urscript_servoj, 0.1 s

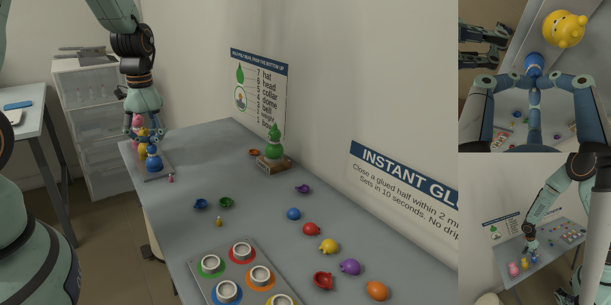R joints -39 14 126 -11 33 48, 274 240 894, 0 0 -100, 100 1 0, 7, tips 0 -12 133, 10 6 132, -10 6 133. Torso joints 239. Base. Camera 145 -501 1239, 38 79 -47, 89 -45 -4
servoj([-0.6865, 0.2502, 2.1941, -0.1901, 0.5844, 0.8315])
rq_move(243)
set_thumb([0.000, -0.012, 0.133])
set_index([0.010, 0.006, 0.132])
set_middle([-0.010, 0.006, 0.133])
set_torso([0.239])
set_base([0.000, 0.000, 0.0000])

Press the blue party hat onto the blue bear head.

servoj([-0.6854, 0.2590, 2.1967, -0.1934, 0.5724, 0.8346])
rq_move(255)
set_thumb([0.000, -0.003, 0.126])
set_index([-0.002, -0.001, 0.123])
set_middle([0.002, -0.001, 0.123])
